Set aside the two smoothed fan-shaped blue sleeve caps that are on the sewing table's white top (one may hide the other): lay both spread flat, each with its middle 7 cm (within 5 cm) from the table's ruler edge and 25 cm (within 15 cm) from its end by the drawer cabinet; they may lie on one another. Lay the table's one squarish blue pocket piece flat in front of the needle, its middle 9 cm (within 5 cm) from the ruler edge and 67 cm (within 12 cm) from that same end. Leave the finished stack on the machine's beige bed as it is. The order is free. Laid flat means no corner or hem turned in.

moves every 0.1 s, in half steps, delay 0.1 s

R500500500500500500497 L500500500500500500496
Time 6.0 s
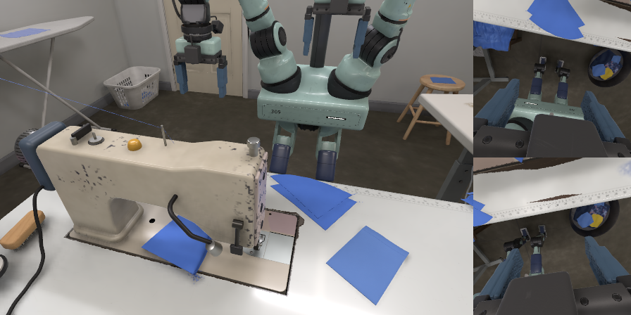C536 R479574420500600500404500528094e492493490 L552549411500600500404500528094e614488453

R510504493 L502506485498502501500
R526510484498502501494 L504516463496504501494
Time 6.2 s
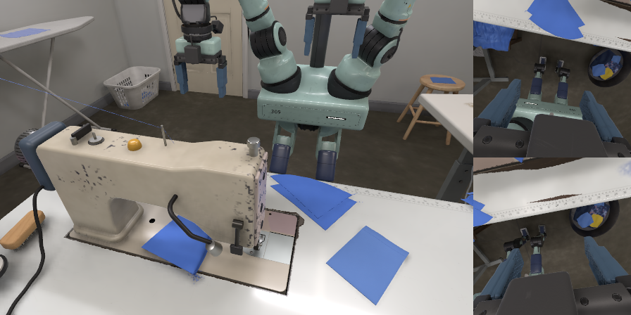C536 R479574420500600500404500528091e492493490 L552549411500600500404500528090e614488453

R549518469498504501500 L508532435495506504500
R568526455496504501495 L510544409491510505493
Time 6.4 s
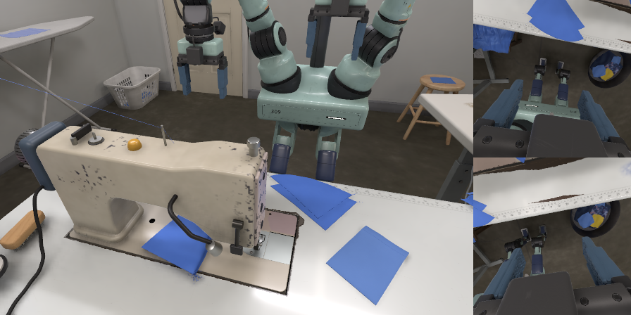C536 R481575419500600500404500529086e492493490 L553550408500600499404500529084e613489453

R583532444496506501500 L513556392489512505500
R592538439494506502495 L514564381487514506493
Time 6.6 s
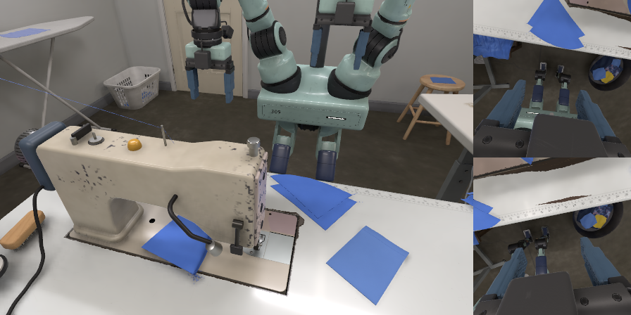C536 R486577416500600499405500530081e492493488 L553553401498600497405499532077e612489451

R598540437494506502500 L515570375487514506500
R599544435494506502496 L515574375487514506493
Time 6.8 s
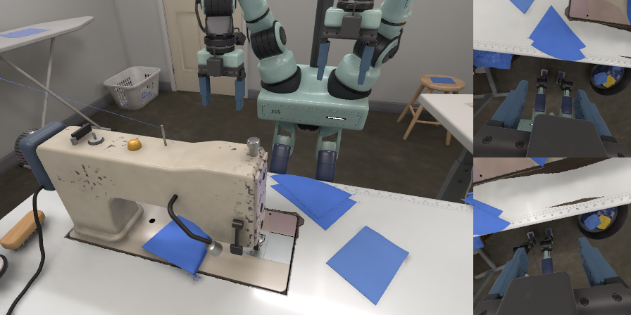C536 R493580411499600498405500532076e493495484 L554558392497600494406499535070e611491448

R599546435494506502500 L515578375485514507500
R598548435494508502495 L515580376485514507493
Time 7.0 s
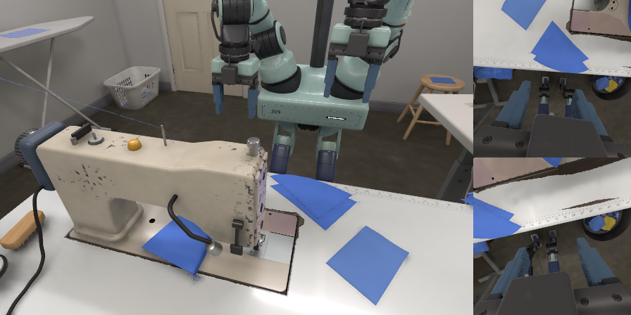C536 R501583406498600496406500533072e494496479 L556564382495599491408499539063e608493443

R596550438494508502500 L514584379486514508500
R596552438494508502495 L513586381486514508493
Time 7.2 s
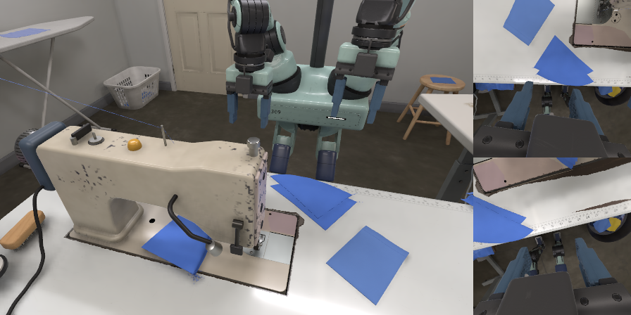C536 R509587401498600495406500535067e495498473 L557571372493599487410499543056e607496439

R594554438492506502500 L512590386486514508500
R594558438492506502495 L512594388485514507493
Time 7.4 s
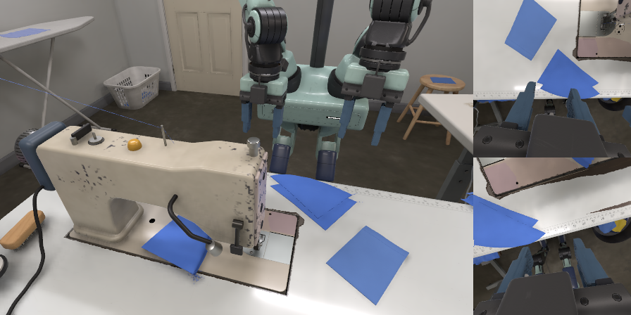C536 R516591396497600494407500538062e498501467 L558577363490598484411498546049e605500434

R591562441492506502500 L512598392485514507500
R589566442494508502500 L511604397485514507500
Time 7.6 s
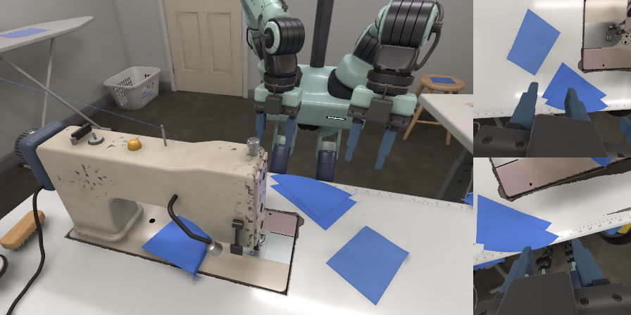C536 R523595391496600492408500539057e501504461 L559585354488597481413499549042e604505428

R588570444494508502500 L509610403488514508500
R584576446494508502500 L507614410488514508500
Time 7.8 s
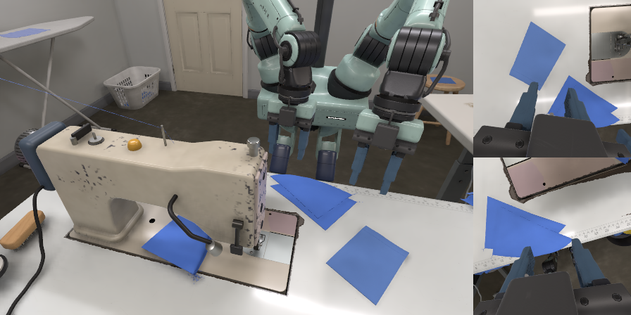C536 R530601387495599491409500541057e505507455 L560593346486597478415499553042e602511423

R575580450494506502500 L506616421488512508500
R565580458 L506612436489510505500
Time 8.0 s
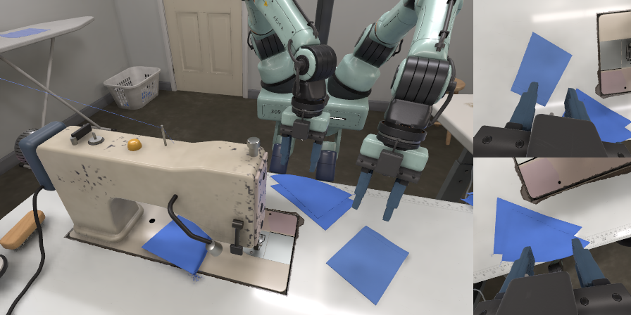C536 R537606383495599489410500543057e510511449 L561602339483596476417499556042e602518418

R551574468496504501500 L503600453491508505500
R535564477 L501582468
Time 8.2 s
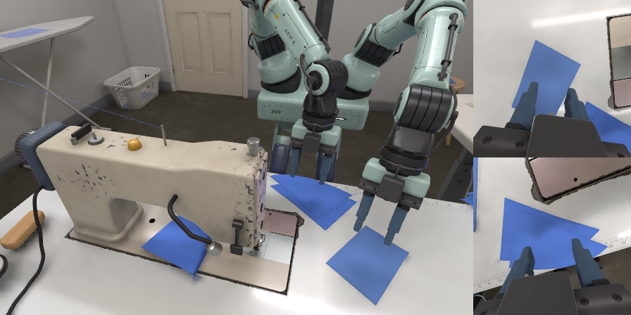C536 R542613379494599489410500544057e514516445 L561610334481595474419500558042e602526413

R521546487 L501558483
L500532492
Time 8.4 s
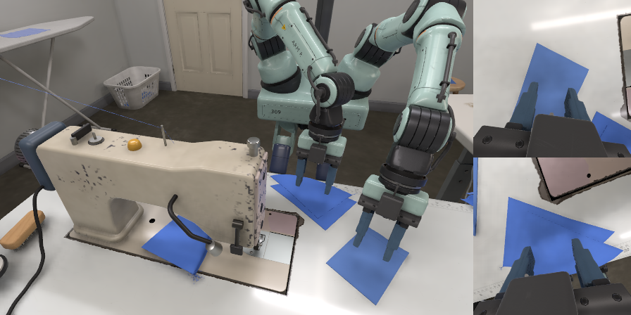C536 R545618377494599488411500545057e518520441 L561617332480594473420500560042e601531411

hold
hold
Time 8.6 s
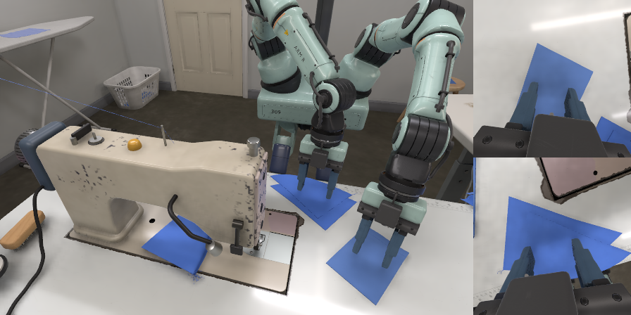C536 R546620377494599488411500545057e519522440 L562619331479594473420500560042e601534410

hold
R500502500 L500502500
R500506500 L500506500
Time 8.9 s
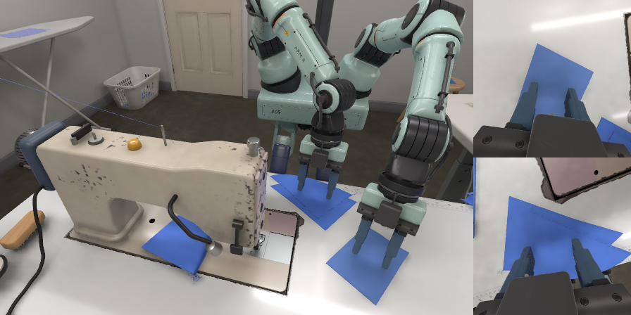C536 R546620377494599488411500545057e519522440 L561620331479594472420500560042e601534410

R500510500e493508496 L500510500
R500514500 L500514500
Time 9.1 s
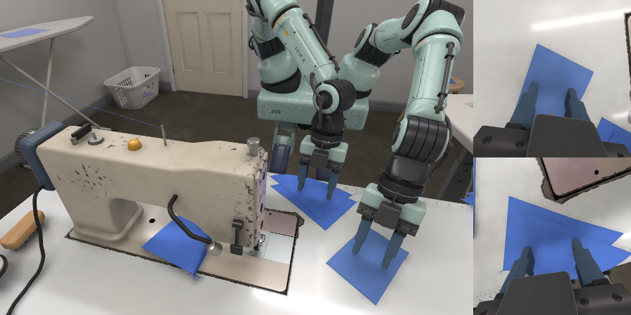C536 R546620377494599488411500545057e519522440 L561620331479594473420500560042e601534410

R500516500 L500516500
R500516500 L500516500
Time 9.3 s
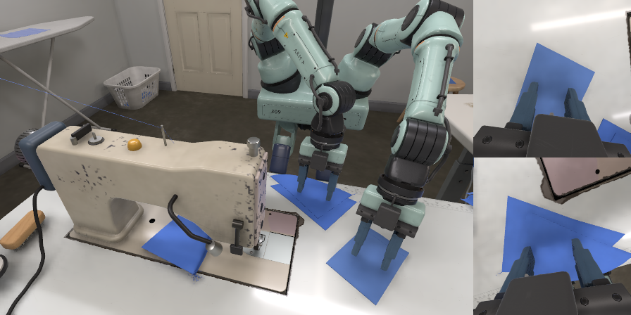C536 R546622377494599488411500545057e518523440 L561621331479594473420500560042e601535409

R500516500 L500516500
R498516501 L500516500
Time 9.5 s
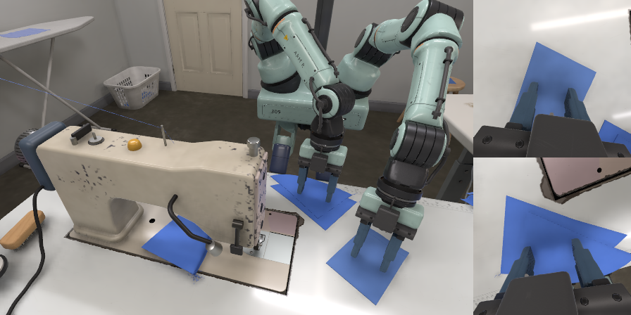C536 R546623377494599488411500545057e518524439 L561623331479594473420500560042e601535409

R500516500 L500516500
R500516500 L500516500
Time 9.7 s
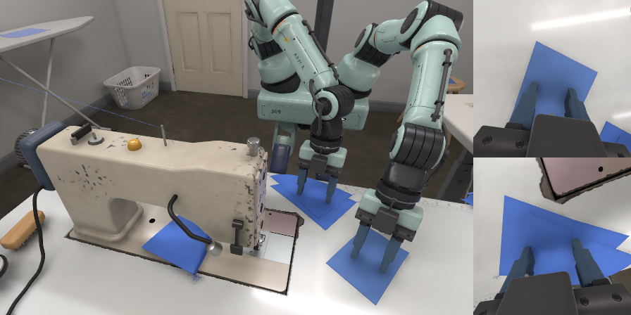C536 R546624377494599488411500545057e518524439 L561624331479594473420500560042e601536409

R500498500500500500497 L500500500500500500497
hold
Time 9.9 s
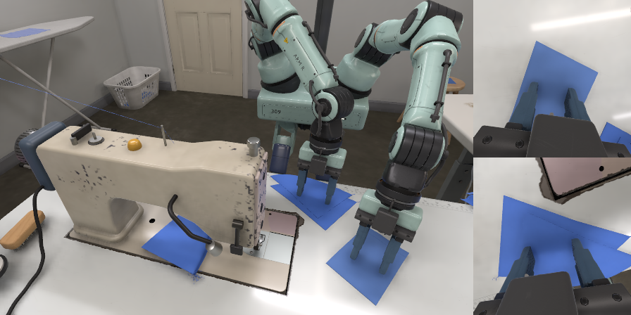C536 R546624377494599487411500545057e519525439 L561624331479594472420500560042e601536409

hold
hold
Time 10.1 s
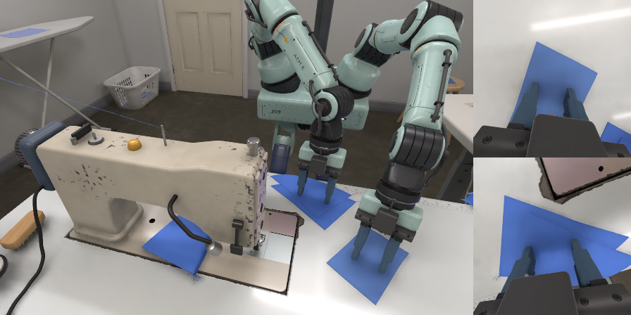C536 R546624377494599488411500545054e519524439 L561624331479594472420500560039e601536409

hold
hold
R491504511500494500500 L500504500
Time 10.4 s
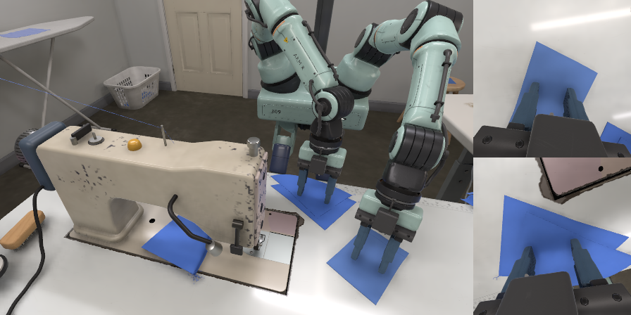C536 R546624377494599488411500545054e519524439 L561624331479594472420500560039e601536409

R478506525500488500500 L499504502
R455506545500478500500 L497506511501494498500
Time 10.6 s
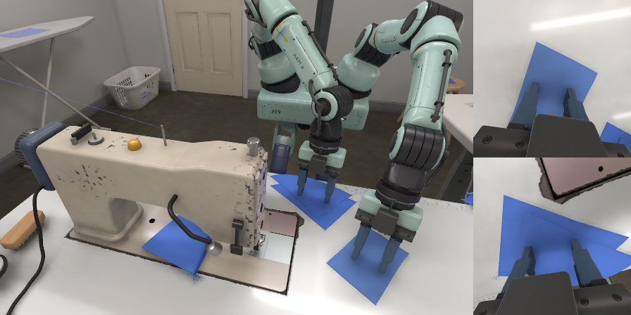C536 R545624378494599487410500544054e518524439 L561624331479594472420500560039e601536409

R434504557502470499500 L494506523503490497500
R405504560502462499500 L491506538507482496500
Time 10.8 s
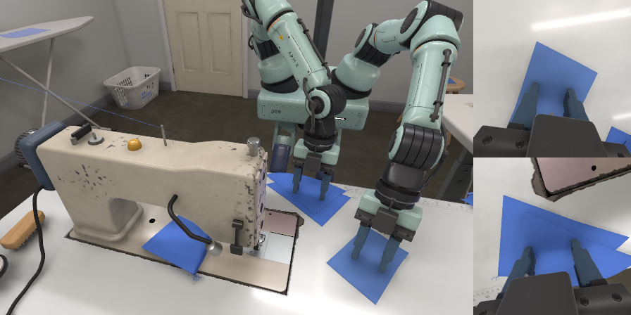C536 R542624381495599487408500539054e516522440 L561624331480594472419500559039e601536409

R382504558502458499500 L490506549509478495500
R367504552502456499500 L488506558511474495500
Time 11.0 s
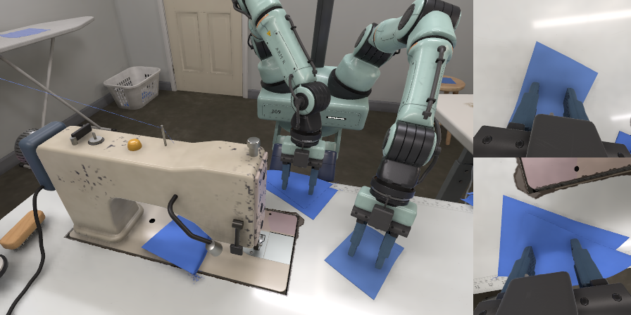C536 R535624386496599487404500529054e511519443 L561624334482594473416500555039e599534410

R360504548502456499500 L487506562511472495500
R355504546502458499500 L488506564513470494500
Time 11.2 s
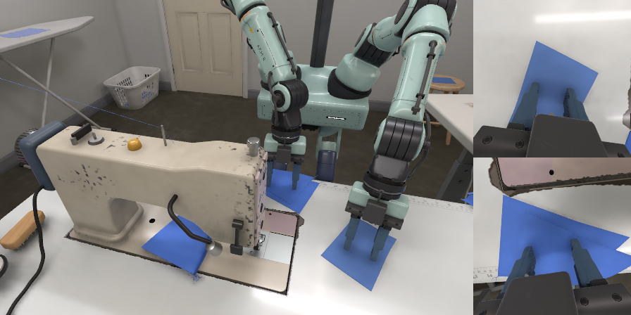C536 R525624389498599487402500517054e503517447 L560624338485595474413500549039e597531411

R352504542502460501500 L488506564513470494500
R350504537502464501500 L488506566513470494500
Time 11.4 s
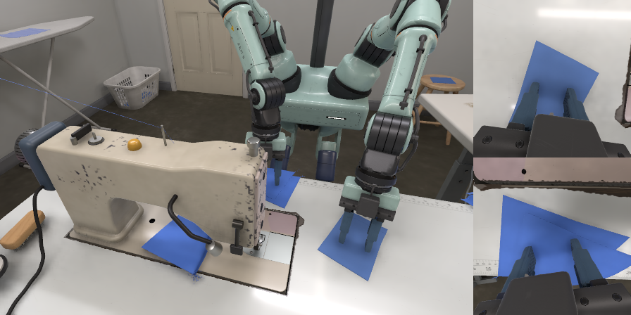C536 R514624393500599487400500506054e496516451 L559624343488596475409500542039e595528413

R349504533502468501500 L487506567513470494500
R348504529502474499500e418518554 L487506567513470496500
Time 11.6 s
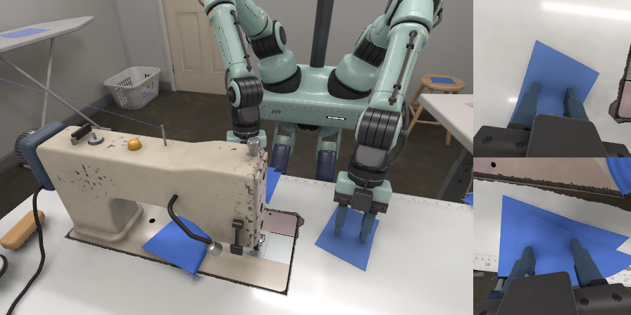C536 R502624396500599488400500496054e489516456 L557624348492597478406500535039e592526415

R345504527502478499500e424522552 L487506567511470497500
R345504527500484500500e429526550 L487506567511470497500
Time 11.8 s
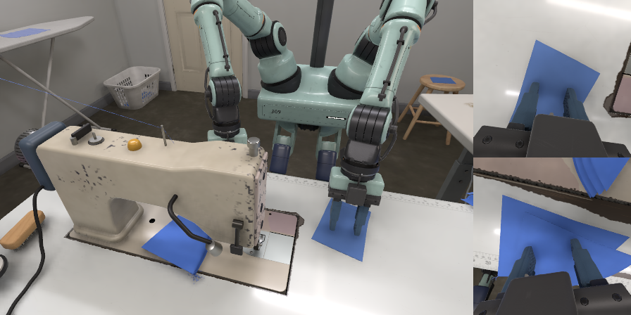C536 R491624398502599488401500489054e483517460 L556624353494598480404500527039e590523417

R343504528501490502500 L487506569511470497500
R344504530 L487506567514472498500
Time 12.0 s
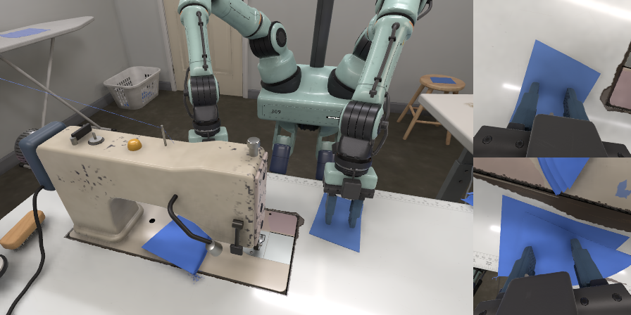C536 R479624399502599488401500485054e477518464 L555624358496598482402500520039e588521419

R347504531502498501500 L489506562512476498500
R353504532 L489506553510484499500
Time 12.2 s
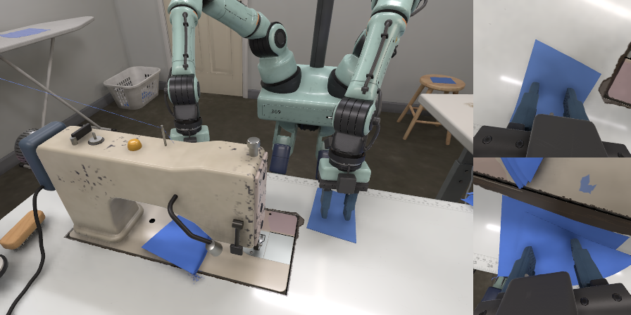C536 R467624402502599488401500483054e473520467 L554624363498599485401500512039e586520421

R366504532 L492506542508492500500
R390504529 L494506529
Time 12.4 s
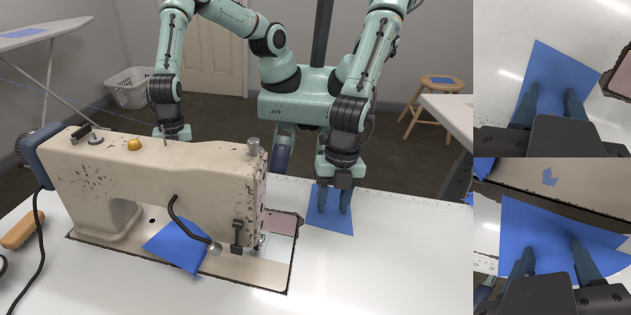C536 R456624404502599489401500483054e470523470 L553624367499599488400500508039e585518422

R416504525
R446504516 L498504509
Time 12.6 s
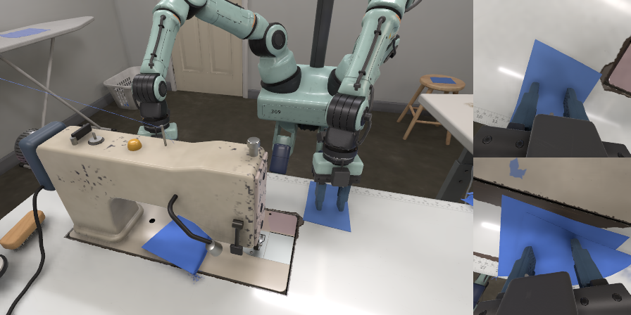C536 R447624406502599489401500483054e467525472 L553624369499599489400500507039e584518423

hold
hold
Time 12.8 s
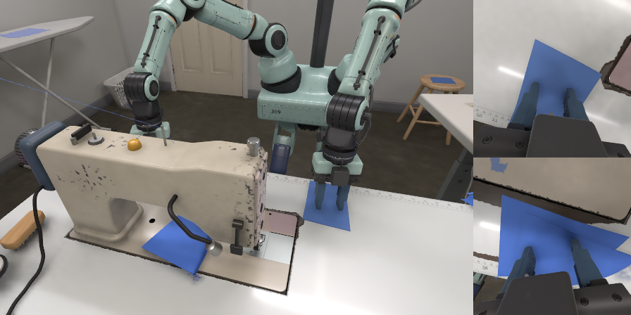C536 R443624407502599489401500483054e465526473 L553624369499599489400500507039e584517423

hold
hold
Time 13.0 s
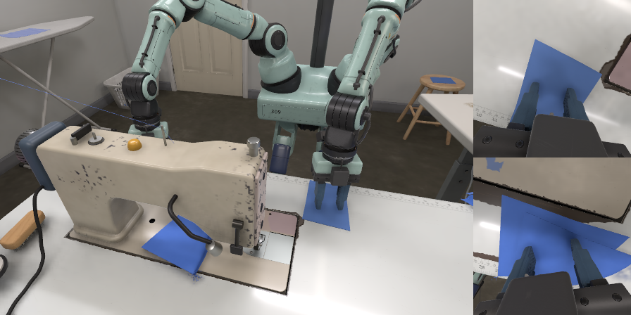C536 R443624408502599489401500483054e465527473 L553624370499599489400500507039e584517423

R498486501 L501486502
R499464502502502499520 L501464504502500499528
R500432506504512499500 L504428507504508499500
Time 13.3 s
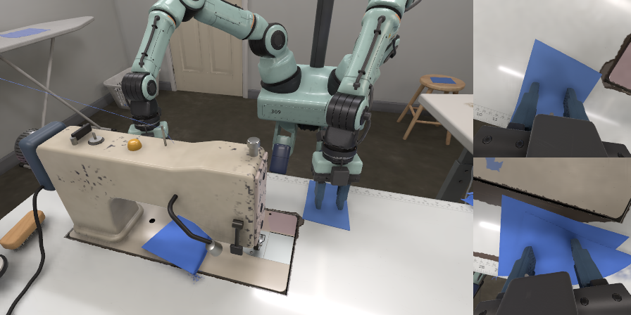C536 R442624408502599490401500483059e465527473 L553624370499599490400500507039e584517423

R503404511506522500520 L512400511508516498540
R507388523506532500500 L523388520510522497527
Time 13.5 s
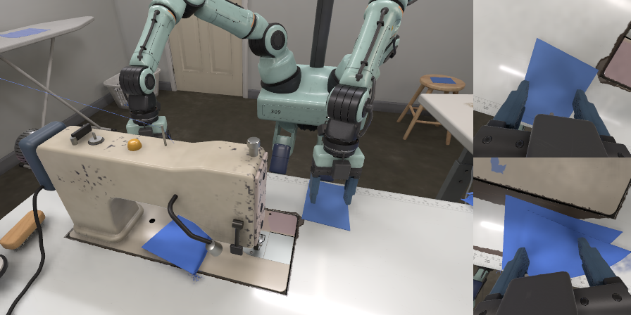C536 R442619408502600490401500486089e466524474 L553618370499600491400500509080e585515425

R510386533508536500500 L533388528512524498500
R513398542508538500500 L542400535514526498500
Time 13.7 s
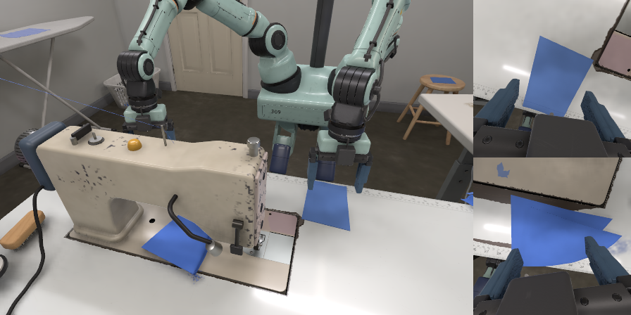C536 R443610410501600492400500495094e468519476 L555609372499600493401500515094e589511427

R513416544508536500500 L543418537512526498500
R510446534506526500500 L535448527510520497500
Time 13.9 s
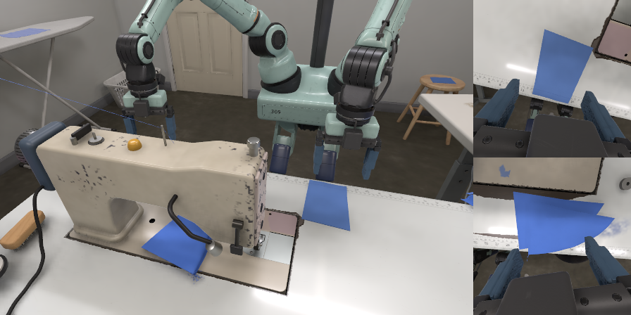C536 R444601413500600494400500505094e471514478 L558601375499600497402500522094e594506430

L519472515
R502490508
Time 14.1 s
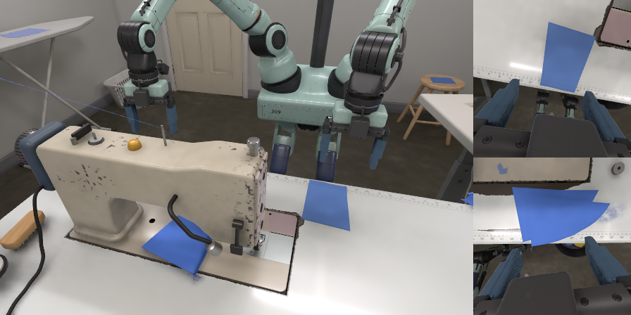C536 R445597416499600496401500513094e474510481 L561597377499600499404500528094e598503432

R501498502501502498500 L500498500
hold
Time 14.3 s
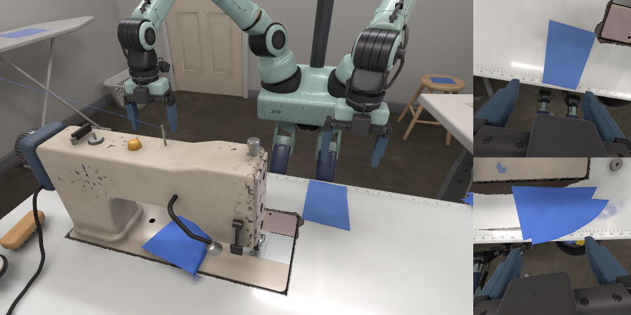C536 R445596416499600496401500514094e474509481 L561596377500600500404500529094e598503432

hold
hold
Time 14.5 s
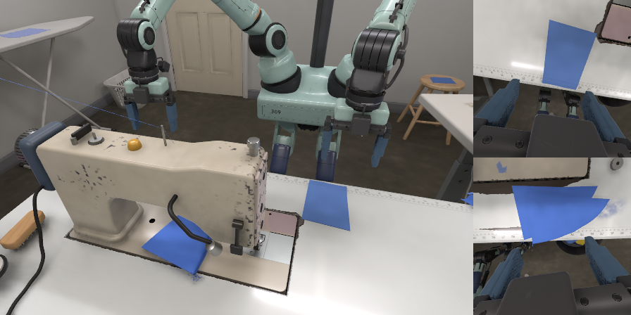C536 R445596417500600497401501514094e474509481 L561596377500600500404500529094e598503432

hold
hold
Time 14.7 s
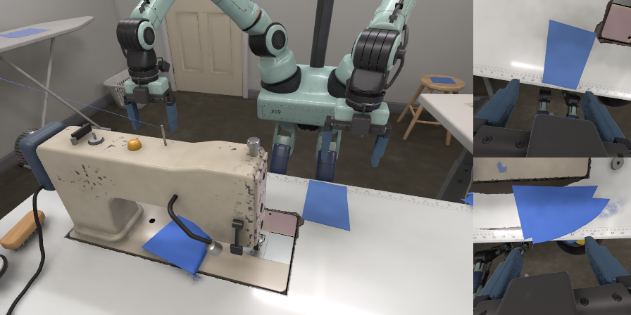C536 R445596417500600497401501514094e474509481 L561596377500600500404500529094e598503432

hold
hold
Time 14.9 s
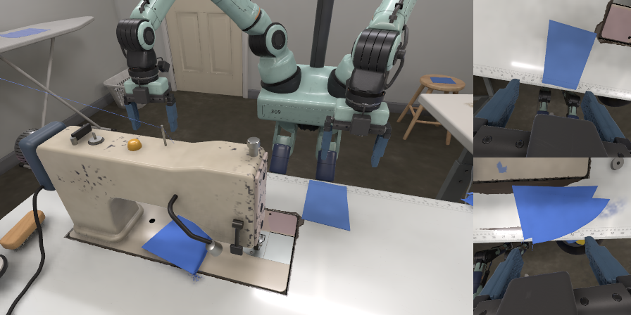C536 R445596417500600497401501514094e474509481 L561596377500600500404500529094e598503432

hold
hold
